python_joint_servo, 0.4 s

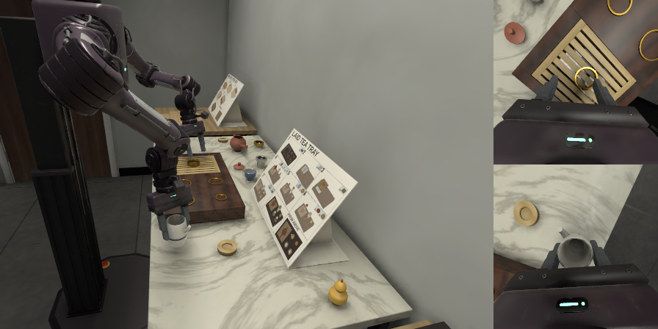R joints 73 82 -122 128 -53 -47 12, 260 -367 71, 13 -27 -95, -90 -43 0, 55. L joints 30 49 -57 119 -70 -38 -96, 372 107 107, 19 -25 -95, -77 -63 1, 69. Torso joints 815. Base. Camera 238 -1038 596, 27 86 -43, 96 -27 7
right.servo_j([1.270, 1.434, -2.126, 2.228, -0.925, -0.821, 0.206])
right.gripper.move(0.055)
left.servo_j([0.531, 0.851, -0.988, 2.070, -1.214, -0.672, -1.675])
left.gripper.move(0.069)
torso.move(0.815)
base.move(0.000, 0.000, 0.000)

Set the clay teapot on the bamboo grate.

right.servo_j([1.301, 1.383, -2.084, 2.313, -0.984, -0.850, 0.040])
right.gripper.move(0.045)
left.servo_j([0.549, 0.891, -0.915, 2.047, -1.239, -0.691, -1.425])
left.gripper.move(0.109)
